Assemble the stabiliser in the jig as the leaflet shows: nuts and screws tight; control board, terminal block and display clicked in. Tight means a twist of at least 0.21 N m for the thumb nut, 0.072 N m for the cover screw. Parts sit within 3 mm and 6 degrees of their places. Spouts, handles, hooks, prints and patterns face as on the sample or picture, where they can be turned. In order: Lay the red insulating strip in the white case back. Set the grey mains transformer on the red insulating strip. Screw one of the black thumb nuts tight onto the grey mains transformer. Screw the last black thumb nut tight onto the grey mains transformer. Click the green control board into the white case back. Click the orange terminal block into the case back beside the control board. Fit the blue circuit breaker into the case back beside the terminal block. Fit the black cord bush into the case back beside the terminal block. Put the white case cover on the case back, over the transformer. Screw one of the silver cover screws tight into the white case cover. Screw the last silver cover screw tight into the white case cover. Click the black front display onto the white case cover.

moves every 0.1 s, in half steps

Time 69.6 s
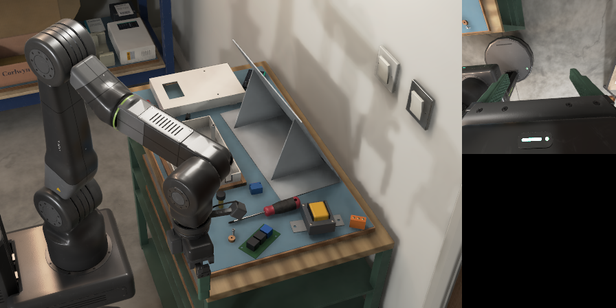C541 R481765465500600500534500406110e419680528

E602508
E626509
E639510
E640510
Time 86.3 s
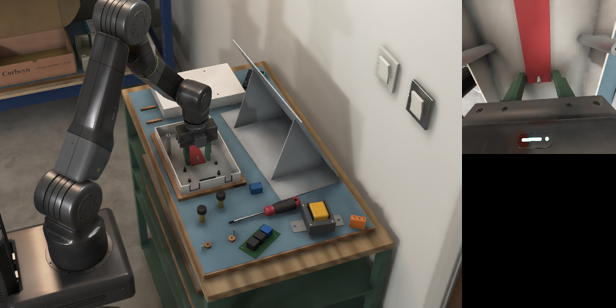C541 R476837625500600500594499534050e438700593

hold
R499488497
R499466497
R499438497500500500532
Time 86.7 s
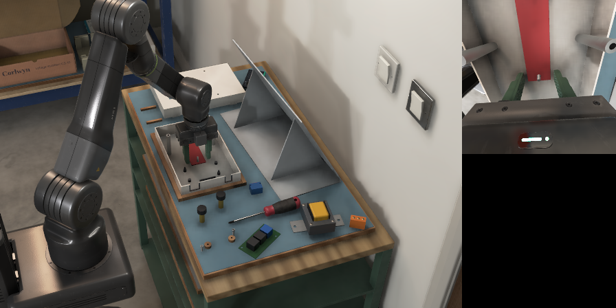C541 R476833625500600500594499534052e437698590

R499412497
R508410481
R526430452500502500500
R543458427500504500500
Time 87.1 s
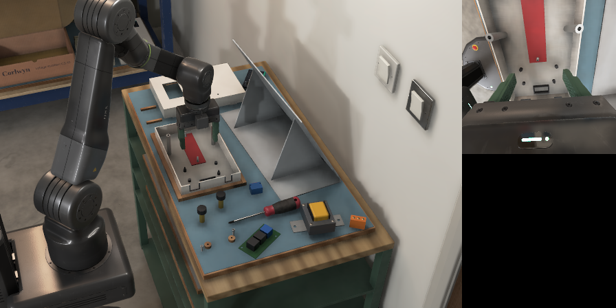C541 R479816620500600500594499533084e432690577

R555482414500506500500
R563496412500506500500
R570500417500506500500
R576500421
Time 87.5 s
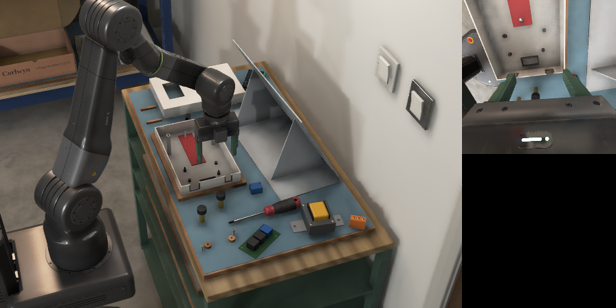C541 R493814602500600501596500529084e437688569

R580500426498504499500
R584500431498506499500
R587500434
R589500438498504499500
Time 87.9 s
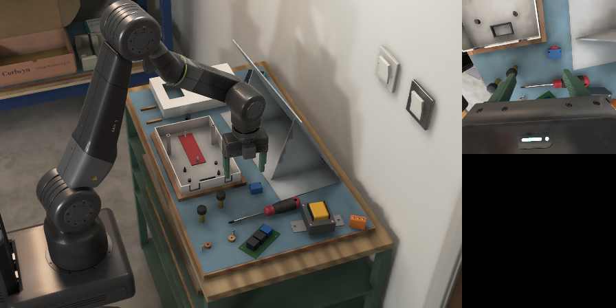C541 R512814586500600501596500526084e448691564

R592500444498506499500
R594500448
R596498449501504498500
R596498452501504498500
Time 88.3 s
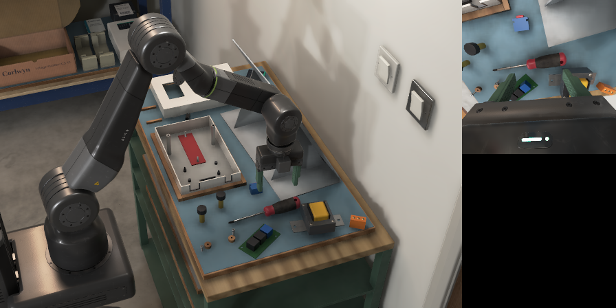C541 R533814574500600501597500523084e461697561

R597500455498504499500
R592502462498504499500
R582504466
R558508477501502498500
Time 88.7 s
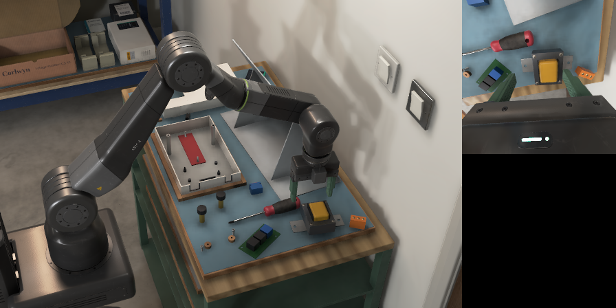C541 R552814566500600500598500520084e475707558

R524514490
R504514498
R497508501
R497504501
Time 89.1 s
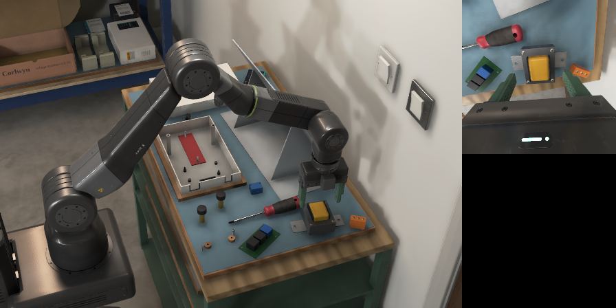C541 R557817564500600501598500520084e478710558

hold
hold
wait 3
R498498503
hold
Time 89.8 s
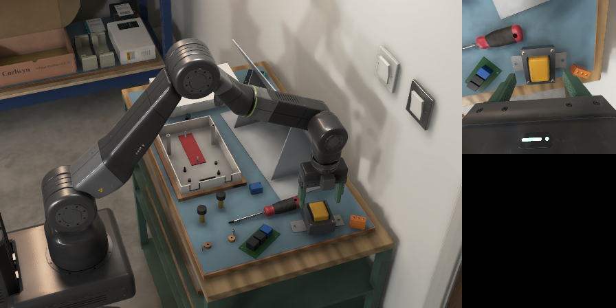C541 R557818564500600501598499520084e478710558

hold
hold
R498516499
R499536497497502501500
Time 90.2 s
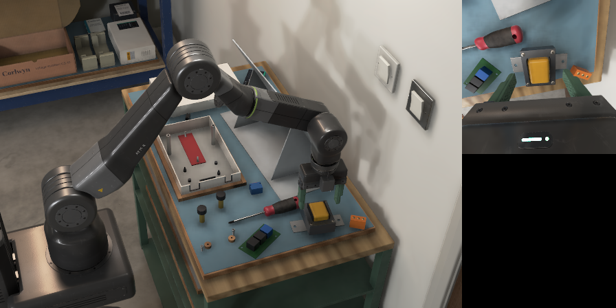C541 R557819564501600501598499520084e479710558

R501546498
R500548500
R498548499
R498544499
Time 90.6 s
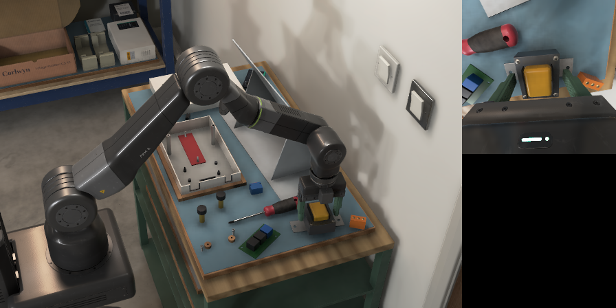C541 R557831564500600499598500519084e483715560

R498532499
R497520501
hold
hold
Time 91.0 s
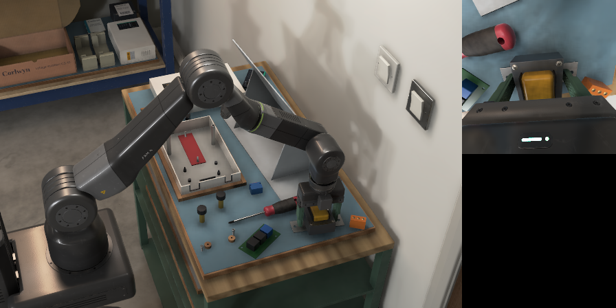C541 R557835564500600499598500519084e485718560

R498498499
R498498499500500500460
R498498499500500500460
R500498500500500500460
R500498500500500500460
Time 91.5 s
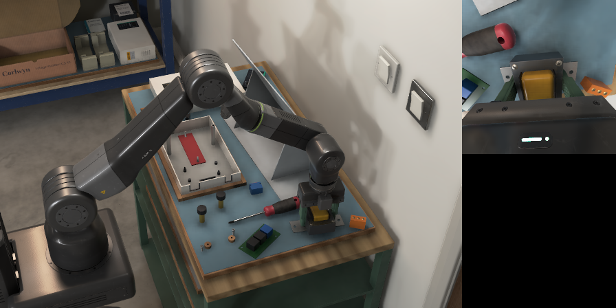C541 R557835564500600499598500519070e485718560

R500498500500500500490
R500498500500500500490
R500498500500500500490
hold
hold
R497498501
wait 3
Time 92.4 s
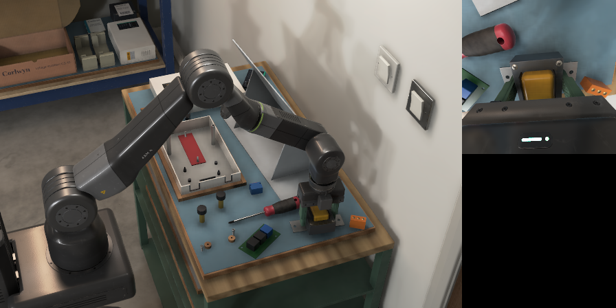C541 R557835564500600499598500519070e485718560

R498494499
R498488499
R498482499
R498472499
R500460500501500498500
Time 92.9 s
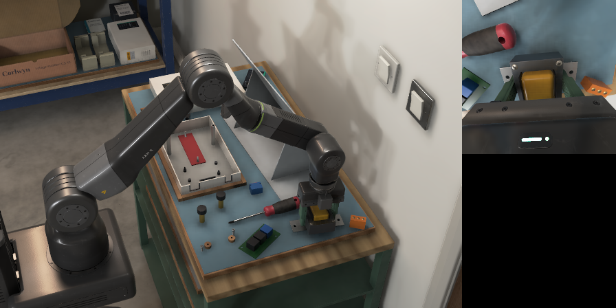C541 R557834564500600499598501519070e485717560

R500450500
R497428501
R499418502
R499416502
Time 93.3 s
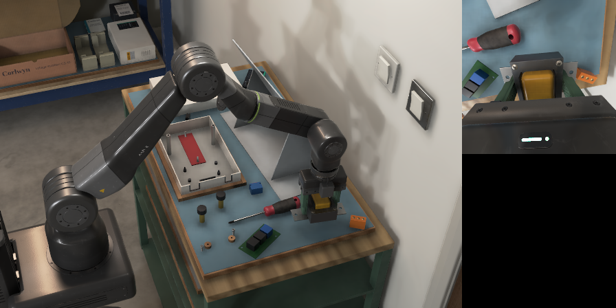C541 R557822564500600500598500519070e480711559

R497422501500498500500
R482434505503492499500
R463452508506486499500
R445472516507478497500
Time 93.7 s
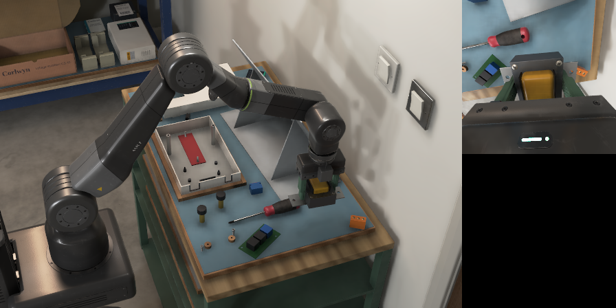C541 R553810565500600502597499525070e473705557

R436484519509472497500
R430490524509472497500
R430488527508470496500
R431488530508470496500
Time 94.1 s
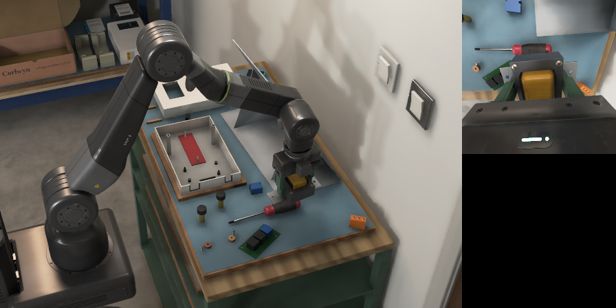C541 R539810571502600509589494546070e462697557

R434486532505470496500
R436484536503470495500
R438484537502470497500
R439484538502472497500
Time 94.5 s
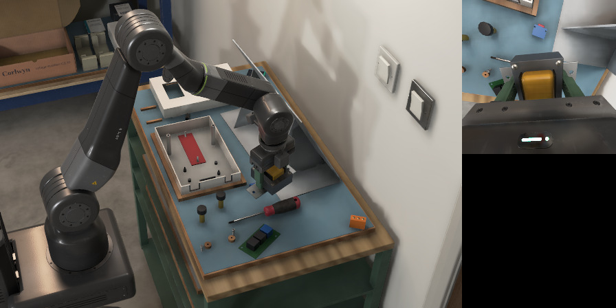C541 R526809577503599512577490562070e452691558

R446484540502474497500
R444482542501474498500
R443482543499472497500
R445482545501472496500
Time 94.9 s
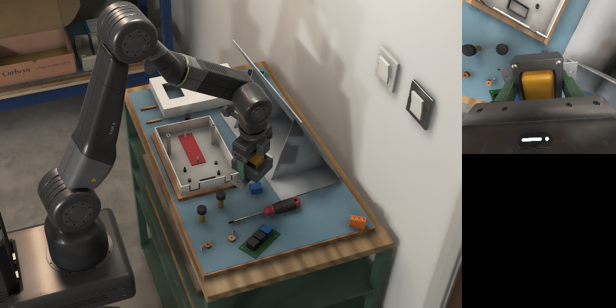C541 R512808588502599513560488579070e444688560

R447482546499472497500
R445482547499472497500
R447484549499470497500
R447486549499470497500
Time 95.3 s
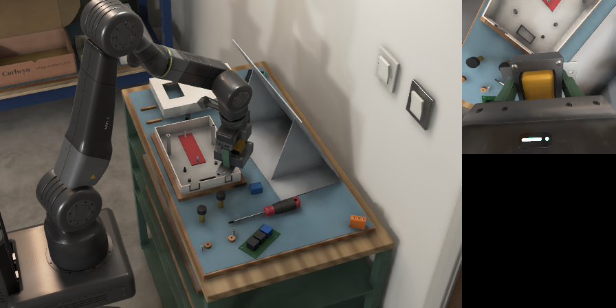C541 R501806599502599513540488591070e437686562

R449484550499472497500
R449486550498472499500
R451488549497472498500
R454490549497472498500
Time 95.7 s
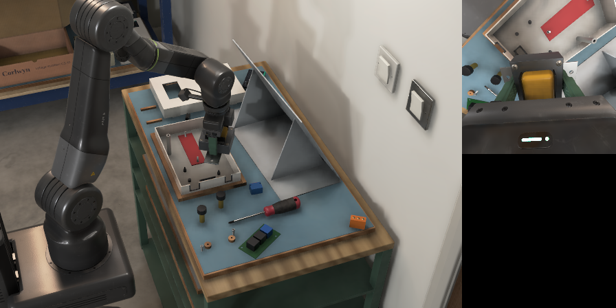C541 R489806611501599511519489598070e431686566

R455494547498474499500
R457498548498472499500
R458502551497470498500
R461510553497470498500
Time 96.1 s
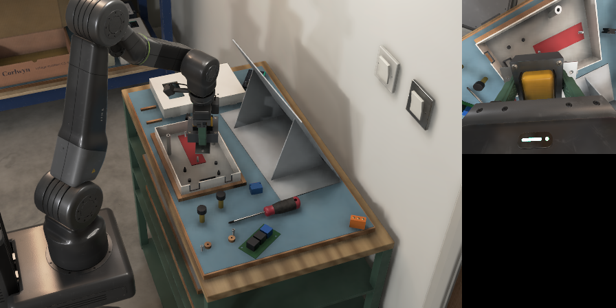C541 R480808623500600509497491600070e429687571

R465518551496472499500
R473528547493474500500
R479536541491476499500
R483538535494478498500
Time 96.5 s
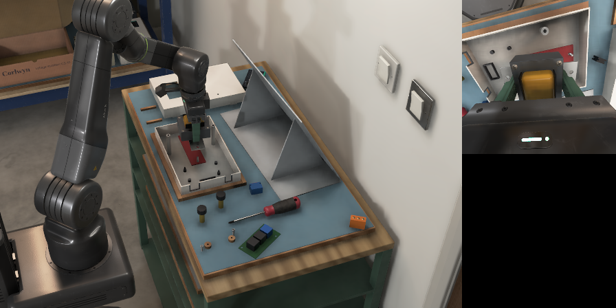C541 R473816634499600503476497597070e430692583

R487534530496482499500
R490528518497488501500
R495522507498494499500
R498512499
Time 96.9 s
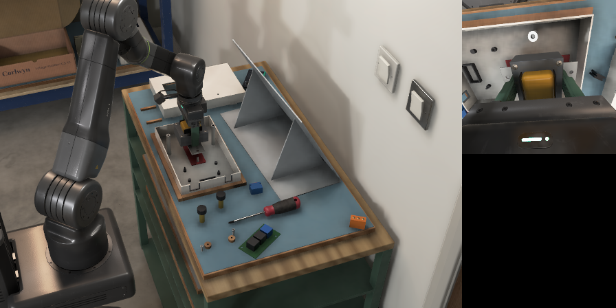C541 R471826639500600500466500594070e431697592

R499504497
R499496497
R499492497
hold
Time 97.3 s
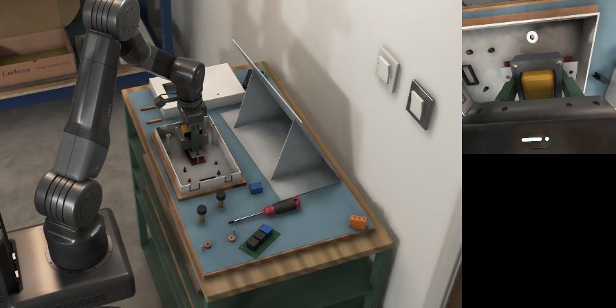C541 R472828639500600500466500594070e432698594

hold
hold
hold
R498488496
R499488494
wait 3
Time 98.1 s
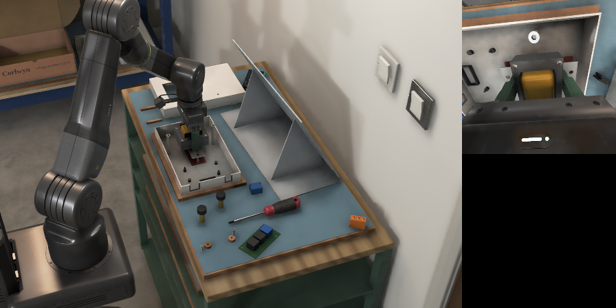C541 R472828638500600500466500594070e432698594

R498492499
R498498499
R498500499
R499498497
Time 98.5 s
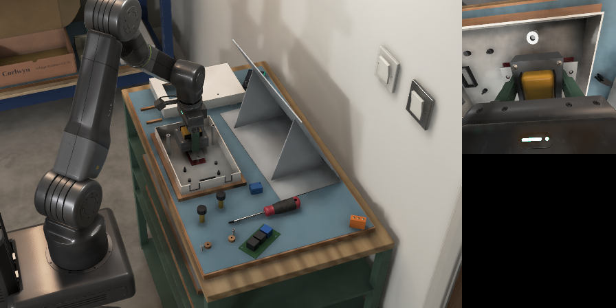C541 R472830639500600500467500594070e433699595

hold
hold
hold
R498496499
R498504499
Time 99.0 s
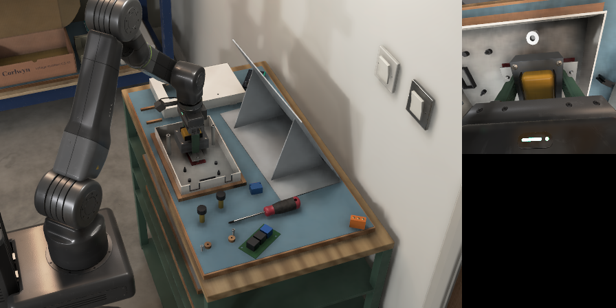C541 R472831638500600500467500594070e433700595

R497506498
R498502496
R499496497
R499492497
hold
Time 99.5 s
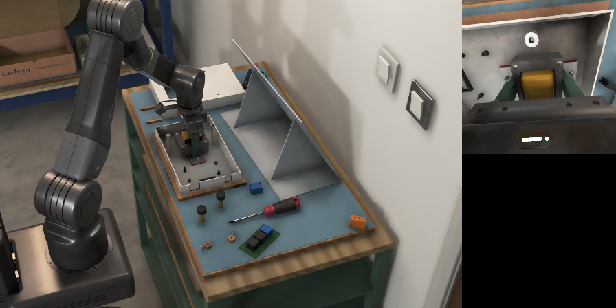C541 R472834639500600500466500594070e434701597

hold
R499502497500500500510
R499502497500500500508
hold
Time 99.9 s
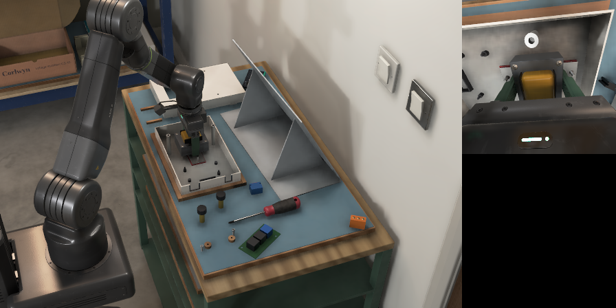C541 R472834639501600500466500594070e434701597

hold
hold
hold
R498486496
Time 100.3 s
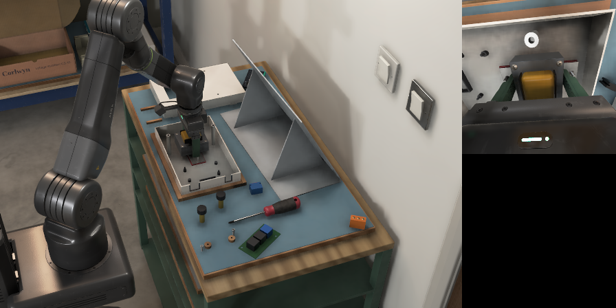C541 R472834638500600500466500594078e434702597

R498466496
R499440497
R499416497
R503404485
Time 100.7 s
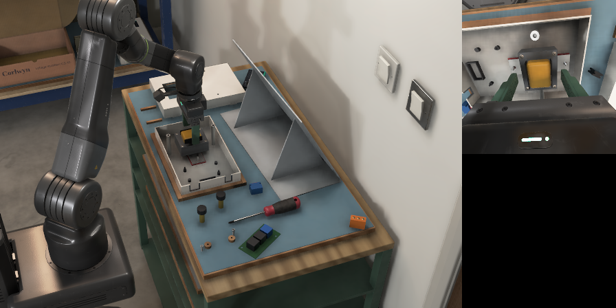C541 R472822638500600500466500594078e430696590

R511406464500504500500
R520430439500508500460
R531462417500508500500
R535484403499510502500
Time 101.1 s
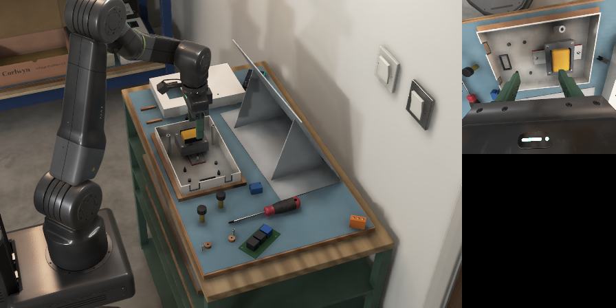C541 R477807623500600500472500596058e427688575

R536494399499510502500
R536498399500510500500
R538500400500510500500
R538500400498510499500
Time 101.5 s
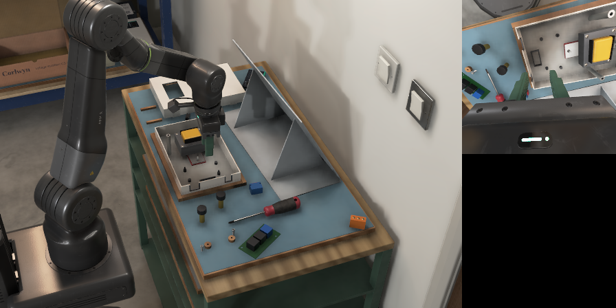C541 R486807601499600501479499598038e429685564

R536500399498512499500
R534506405498510499500
R532518415498508499500
R522534440498506499500
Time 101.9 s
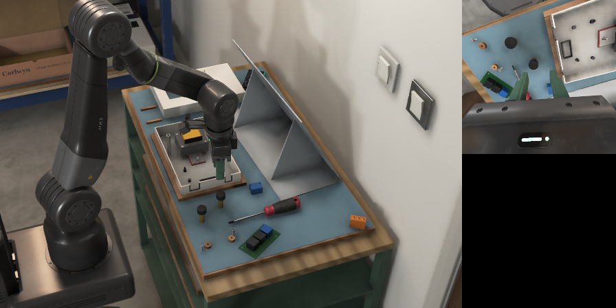C541 R493809581499600501487499599038e432684558

R509552472
R502550494
R498532499
R498514499
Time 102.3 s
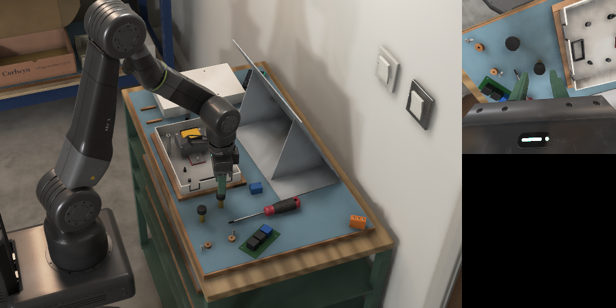C541 R494818579500600500487500599038e439687561

R500506500
R500504500
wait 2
R498498499
hold
